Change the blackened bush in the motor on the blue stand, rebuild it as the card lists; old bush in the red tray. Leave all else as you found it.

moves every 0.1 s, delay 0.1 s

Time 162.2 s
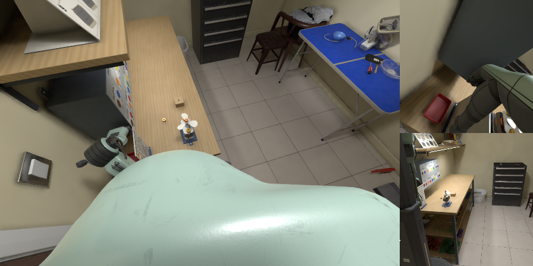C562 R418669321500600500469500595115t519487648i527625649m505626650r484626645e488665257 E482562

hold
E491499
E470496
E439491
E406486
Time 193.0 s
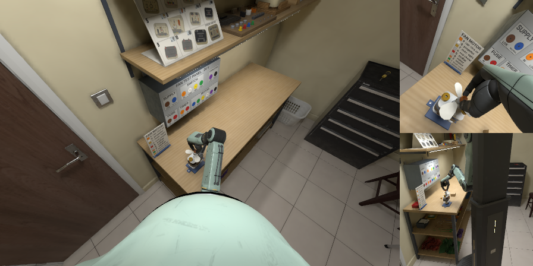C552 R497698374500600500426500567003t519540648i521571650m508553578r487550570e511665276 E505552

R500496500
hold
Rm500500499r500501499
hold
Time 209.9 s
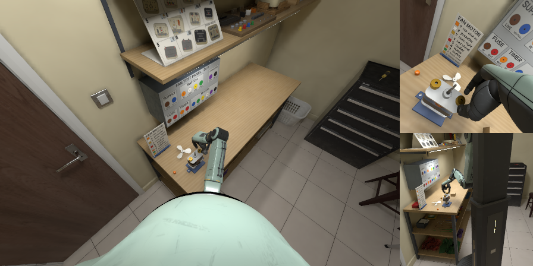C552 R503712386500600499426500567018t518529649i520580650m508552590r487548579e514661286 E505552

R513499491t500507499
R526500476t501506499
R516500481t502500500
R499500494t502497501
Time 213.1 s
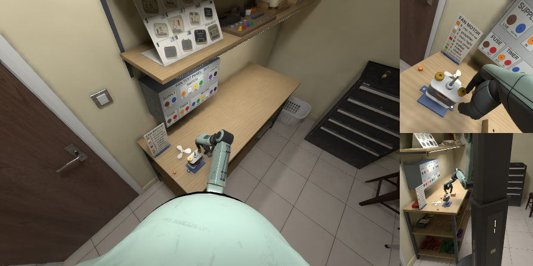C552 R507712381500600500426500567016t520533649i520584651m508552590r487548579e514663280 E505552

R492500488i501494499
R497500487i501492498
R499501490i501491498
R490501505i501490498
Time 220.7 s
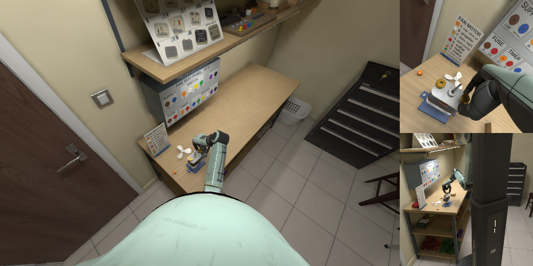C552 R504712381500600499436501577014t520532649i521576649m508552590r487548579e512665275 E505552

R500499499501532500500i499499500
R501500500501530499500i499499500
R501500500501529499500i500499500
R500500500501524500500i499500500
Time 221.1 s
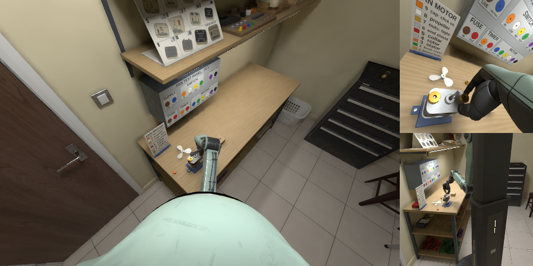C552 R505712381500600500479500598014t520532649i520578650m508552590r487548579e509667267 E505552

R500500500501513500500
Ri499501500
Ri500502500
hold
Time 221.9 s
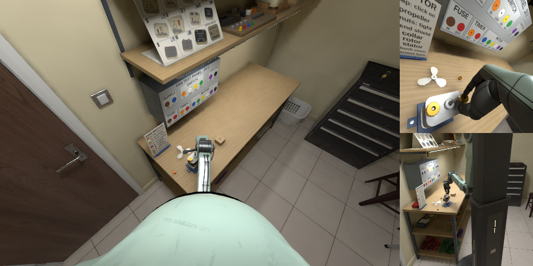C552 R504712381500600501496499600011t519535649i521577650m508552590r487548579e508667266 E505552

Rt500502499i500497499
Rt501507498i502491497m500500497r500500498
Rt501512497i502485496m500500496r500500496
Rt501514496i502484495
R499499500i502485496m500500496r500500496
R499498499499500500500t501514496m500500496r500500497
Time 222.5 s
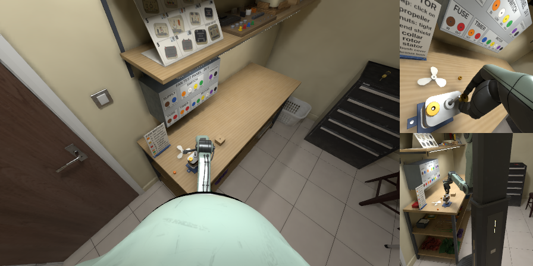C552 R505712381500600501496499600008t519537648i521575650m508552586r487548576e508667266 E505552

R499497499m500500496r500500497
Rm500500496r500501497
hold
Rm500500496r500501497
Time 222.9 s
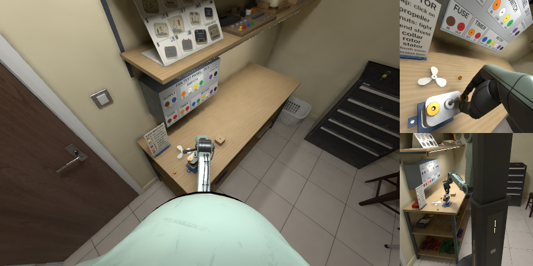C552 R504712381500600500497500600008t519537648i521575650m508553581r487549572e508667266 E505552

hold
R499498500500495500500m500501497r500501497
R499498500500484500500
R500497500500474500500
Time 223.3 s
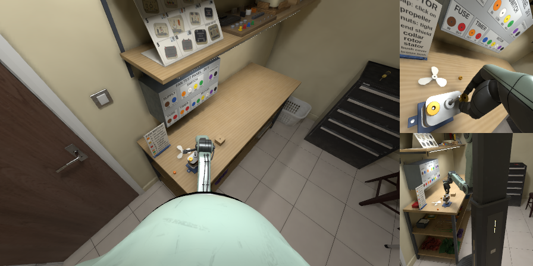C552 R504712381500600500490500600008t519537648i521575650m508553577r487550568e508667267 E505552

R500498500500471500500m500501499r499501499
R499498500500469501500
R499498499500467501500
R500498499500466500500
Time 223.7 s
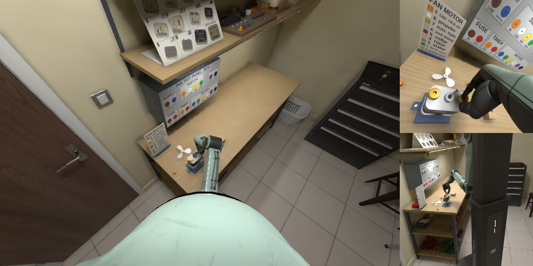C552 R504712381500600500447500585009t519537648i521575650m508555576r486551567e512665275 E505552

R500498500499464500500
R500498499499462500500
R500498499499460500500
R500498499499458500500
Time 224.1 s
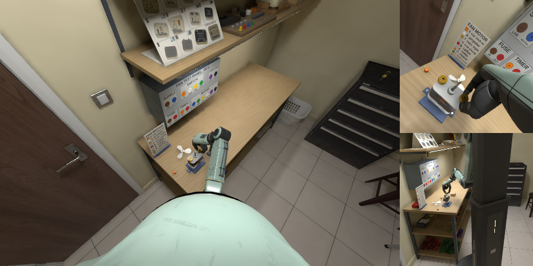C552 R504712381500600500410500543009t518537648i521575650m508555576r486551567e517658291 E505552

R500499500499457500500
R500499500499468500500t504513496
R500499500500486500500
hold
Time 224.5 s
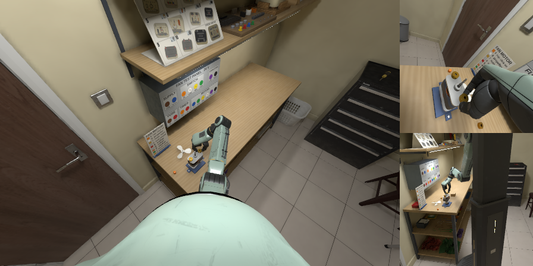C552 R504711381500600500400500491008t519537648i521575650m508555576r486551567e518650305 E505552

hold
R501489499
R500478499499502500500
R494467498499506500500
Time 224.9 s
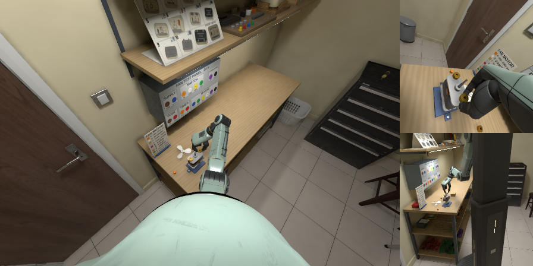C552 R504708381500600500400500491008t520537648i521575650m508555576r486551567e518650305 E505552

R487461497500510500500
R478470494500514500500
R470485492500517500500
R465500491500519500500
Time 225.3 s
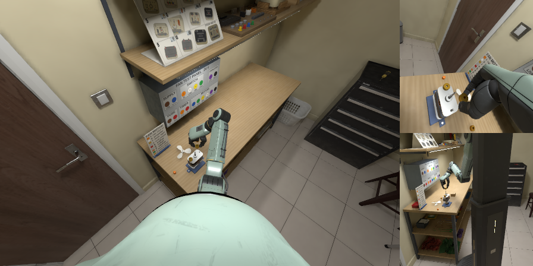C552 R497694380500600500400500509009t520537648i521575650m508555576r486551567e514655298 E505552

R464511491500519500500
R464520491500518501500
R465526491500518501500
R467534491500518500500
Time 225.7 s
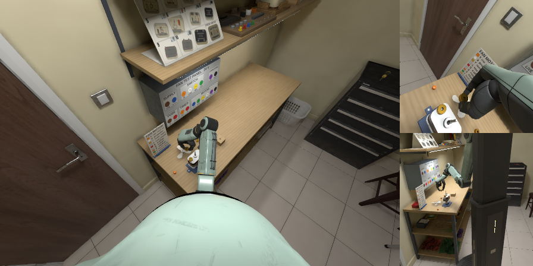C552 R481700375501600500407501537009t520537648i521575650m508555576r486551567e508662284 E505552

R468540492501517500500
R472545493501515501500
R478548494501513501500
R484550495501511500500
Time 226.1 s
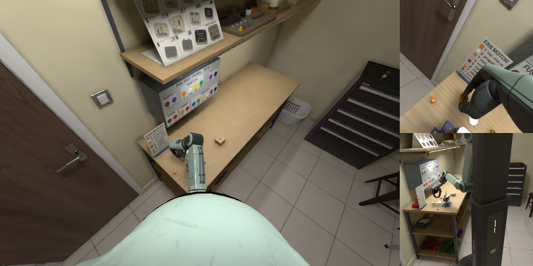C552 R468718372500600499419501558008t520537648i521575650m508555576r486551567e504666273 E505552

R490548497501508500500
R495540498501505500500
R499530499t501513497
R501520500
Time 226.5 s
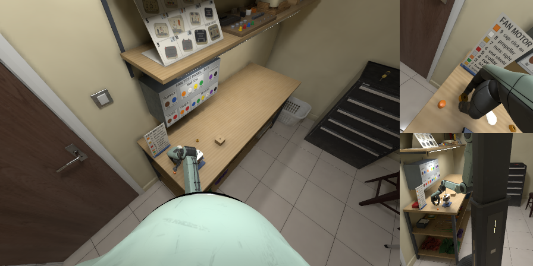C552 R464737371500600499425501567008t520537648i521575650m508555576r486551567e503666271 E505552

R501511500
R500505500
hold
hold
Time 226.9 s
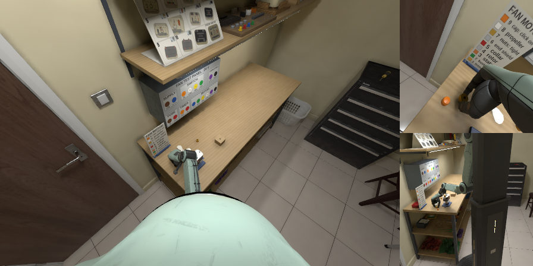C552 R464741371500600500425500567009t520537648i521574650m508555576r486551567e503666272 E505552

hold
Rt500507498i501492498
Rt500501500i500499500
R500500500500499500500t500499500i500501500
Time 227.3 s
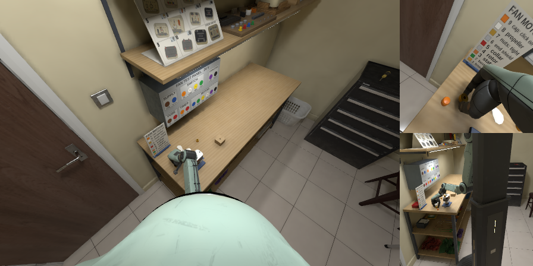C552 R464741371500600500425500567009t520536648i521575650m508555576r486551567e503666272 E505552

hold
Rt500499500i500501500
Ri500501500
Rt500497500i499504500
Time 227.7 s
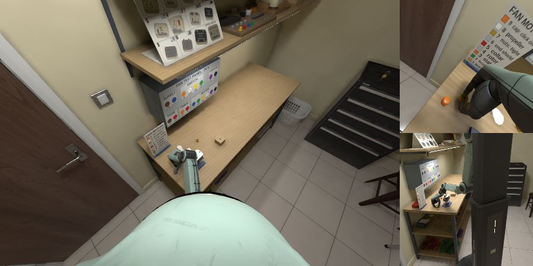C552 R464741371500600500425500566012t519534649i521577650m508555576r486551567e503666272 E505552

R500499500
R500490500m500500502r500499502
R501479499m500498505r500499506
R503467499501500499500m500498509r500499508
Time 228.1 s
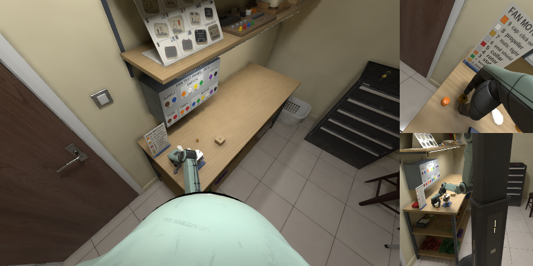C552 R464738371500600500425500566017t519532649i520580650m508554577r486551568e503666270 E505552

R506458499503499498500m500499505r501499507
R511453497504497497500m500500503r501499506
R517455495505496496500m500500503r501499504
R523458495506496495500r500499503
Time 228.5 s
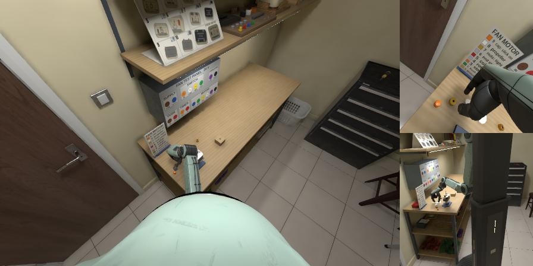C552 R468720370504600506423499564016t519532649i520581650m508552583r487549577e505667266 E505552

R528461494507495493500
R533465493508495492500m500500503
R535472492509495492500
R531484492509494493500m500500503
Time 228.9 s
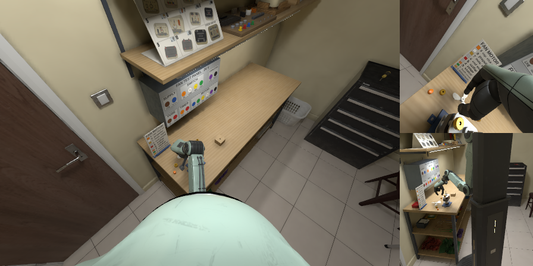C552 R481703368512597519419499558016t519532649i520581650m508552587r487548579e507668259 E505552

R524498494507495493500
R514515497504497495500
R504528499502499498500
R500527500
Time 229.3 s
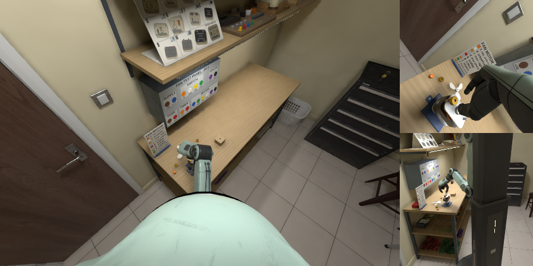C552 R490705366518594528415500553016t519532649i520581650m508552589r487548579e507669254 E505552

R500519500
R500510500
hold
hold
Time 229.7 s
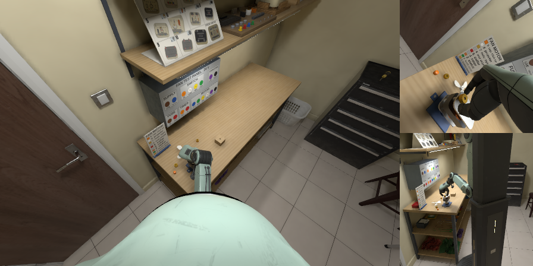C552 R490712366518594529415500553016t519532649i520581650m508552589r487548579e507669253 E505552

hold
R508500503
R515500506
R515499502
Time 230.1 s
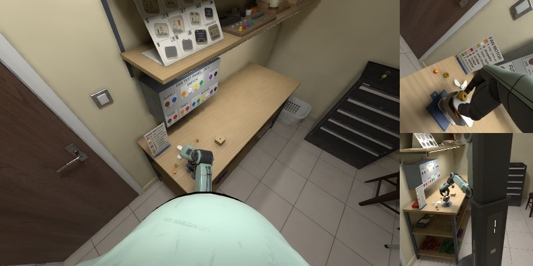C552 R494712368518594529415500553016t519532649i520581650m508552589r487548579e508669254 E505552

R510500497
R501500496
R493500496i501496499
R490500494i501495499
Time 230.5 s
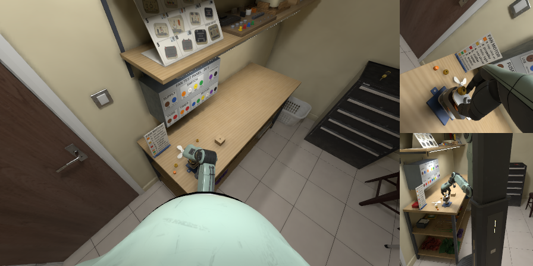C552 R495712367518594529415500553017t519532649i520584651m508552589r487548579e507669253 E505552

R490500491i501495498
R493500488i501494498
R497500487i501493498
R502500487i501491499
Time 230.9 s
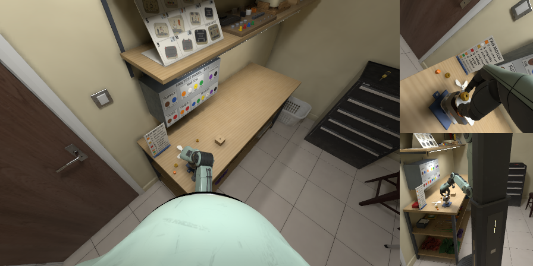C552 R492712363519594529415500553018t519532649i520585650m508552589r487548579e507669249 E505552

R502500491i501490499
R487500505i501489498
R472501518i501489498
R480500515i500498500
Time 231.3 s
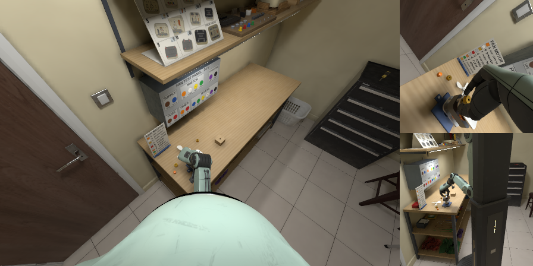C552 R486712365519594529415500553013t519531649i521575649m508552589r487548579e506669252 E505552

R499500505i499504501
R508500503t498506499i499505501
R510501505
R509501509t496504499
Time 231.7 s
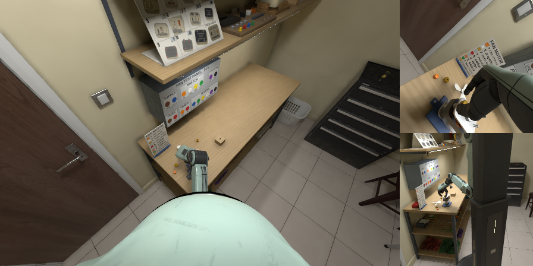C552 R487712367519594529415501553017t523530649i520579650m508552589r487548579e507669254 E505552

R507500512t495504499i500501500
R503500513t495506499
R502500510t496507499
R513499498t498508499
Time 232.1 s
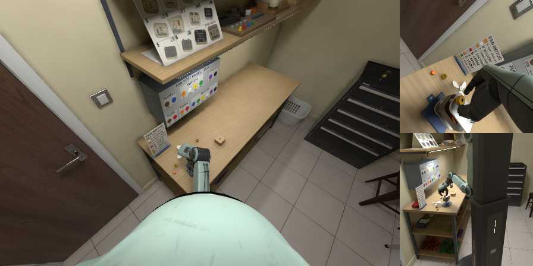C552 R489712370518594529415500553017t517530649i520580650m508552589r487548579e507668257 E505552

R525499486
R515500487t502500500
R499500494t502497500
R491501495
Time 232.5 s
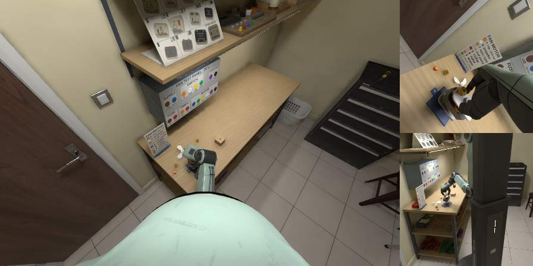C552 R494712367518594529415500553015t518534648i520584650m508552589r487548579e507669253 E505552

R490501492i501495500
R492500488t501499501
R497500486i501494499
R502500487i501492498
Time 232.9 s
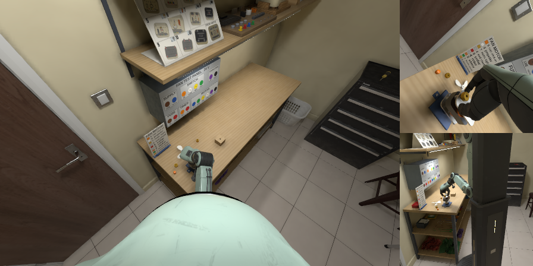C552 R492712363518594529415500553018t519532649i520585651m508552589r487548579e507669249 E505552

R502500492i501491498
R486500506i501489498
R472500519i501490498
R481500515i500498500
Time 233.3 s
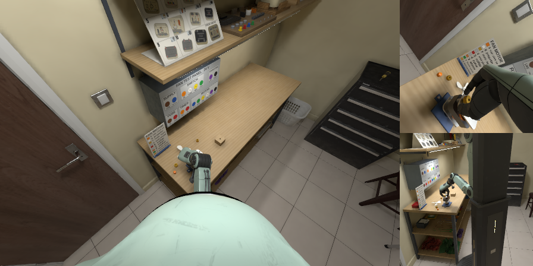C552 R486712365519594529415500553014t520531649i521576649m508552589r487548579e507669252 E505552

R499500505i500503501
R508500503t498505499i499505501
R510501505t497505498
R509501509
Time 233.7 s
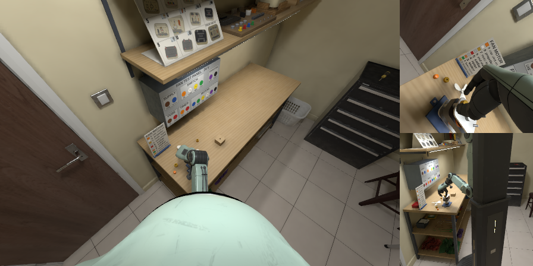C552 R487712367519594529415500553017t523530649i520580650m508552589r487548579e507669253 E505552

R506501512t495504499
R502500513t495505499
R502499510t495507499
R514499498t498508499
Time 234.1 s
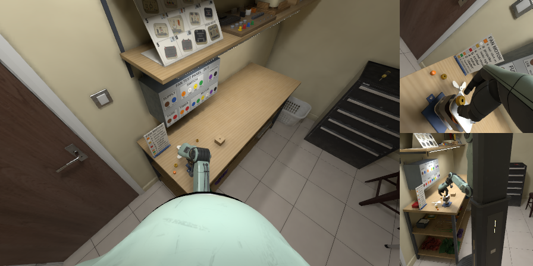C552 R489712370518594529415500553018t517529649i520580650m508552589r487548579e507668257 E505552

R525500486t500507499
R515500487t502500500
R498500494t502497501
R491501495
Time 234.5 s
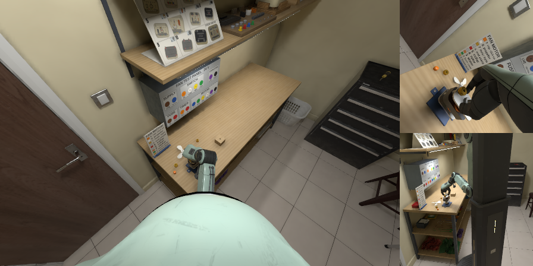C552 R494712367518594529415500553015t518534648i520584651m508552589r487548579e507669253 E505552

R490500492i501495499
R493500489t501499500i501495499
R497500487i501494499
R502500487i501492499
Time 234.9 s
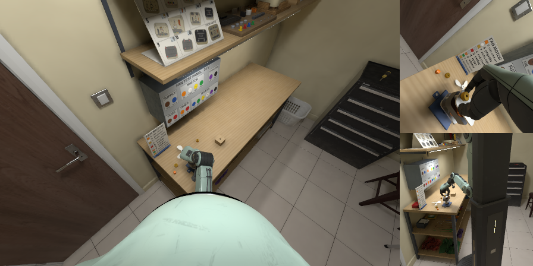C552 R492712363518594529415500553018t519532649i520585651m508552589r487548579e507669249 E505552

R502501491i501491499
R486501506i501489498
R472501518i501489498
R481500515i500498499
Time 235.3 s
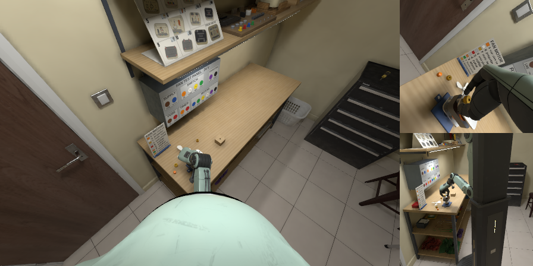C552 R486712365519594529415500553014t520531649i521576649m508552589r487548579e507669251 E505552

R499500505i500504501
R508500503t498505499i499505501
R510500505t497505499
R509500509t496504499
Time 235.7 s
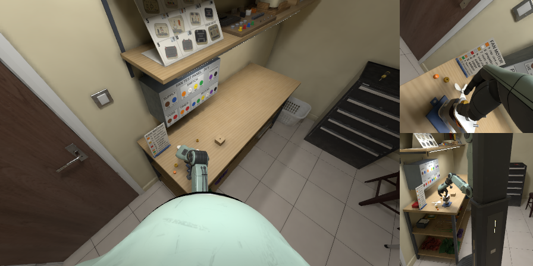C552 R487712367519594529415500553017t522530649i520580650m508552589r487548579e507669253 E505552

R506501511t495504499
R503500508
Rt496506499
Rt498507499
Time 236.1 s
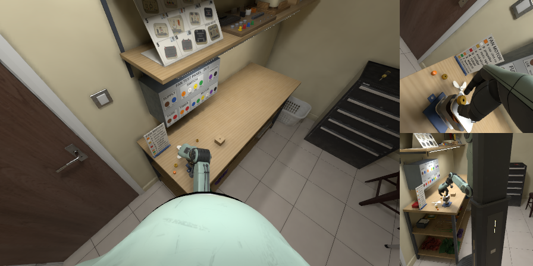C552 R489712369518594529415500553018t518529649i520580650m508552589r487548579e507669255 E505552

hold
Rt500507499
R499500502t500507499
R498500506t500508499
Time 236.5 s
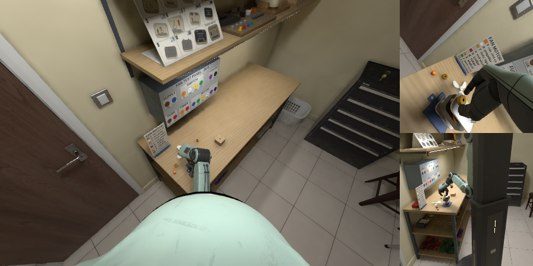C552 R489712369518594529415500553017t518530649i520580650m508552589r487548579e507669255 E505552

R500499507t501508499
R513499498
R524500487t502507499
R515500488t502500500
